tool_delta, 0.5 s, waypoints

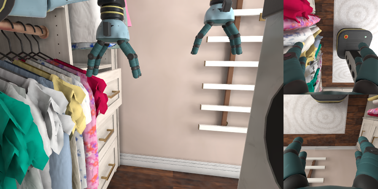R 240 -16 554, 0 100 0, -99 0 17, 112, tips 19 -66 131, 19 66 131, -19 66 131, -19 -66 131. L -77 47 461, 0 100 0, 99 0 -17, 112, tips 19 66 131, 19 -66 131, -19 -66 131, -19 66 131. Camera 303, 0 23 97, 100 -1 0

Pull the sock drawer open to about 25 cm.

R504487501 L559512494515503501460t500477500i500522500m500522500r500478500
